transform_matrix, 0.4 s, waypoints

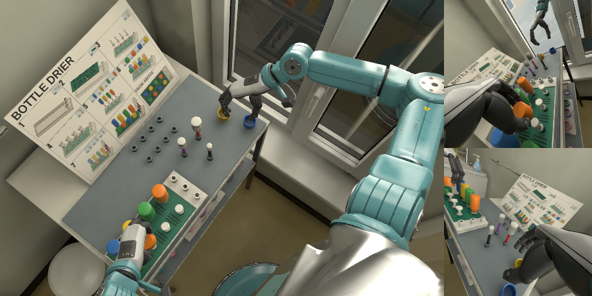R 407 -411 120, -8 29 -96, 95 33 2, 49, tips 15 15 125, 21 78 125, 4 79 125. L 419 -11 128, 1 -17 -98, -63 76 -14, 31, tips 15 -22 124, 21 -68 126, 4 -68 126. Base. Camera 216 -3 1035, 18 -31 -93, -85 -53 1
right matrix: -0.317 0.945 -0.077 0.407 0.901 0.325 0.286 -0.411 0.295 0.021 -0.955 0.120; gripper: 0.049; thumb: 0.015 0.015 0.125; index: 0.021 0.078 0.125; middle: 0.004 0.079 0.125
left matrix: -0.774 -0.633 0.009 0.419 -0.625 0.761 -0.174 -0.011 0.103 -0.141 -0.985 0.128; gripper: 0.031; thumb: 0.015 -0.022 0.124; index: 0.021 -0.068 0.126; middle: 0.004 -0.068 0.126
base: 0.000 0.000 0.000

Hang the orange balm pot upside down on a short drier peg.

right matrix: -0.422 0.907 -0.010 0.390 0.906 0.422 0.035 -0.450 0.036 0.006 -0.999 0.070; thumb: 0.015 0.014 0.125
left matrix: -0.758 -0.653 0.004 0.419 -0.653 0.757 -0.006 -0.012 0.001 -0.007 -1.000 0.096; gripper: 0.017; thumb: 0.015 -0.028 0.123; index: 0.021 -0.063 0.125; middle: 0.004 -0.066 0.125
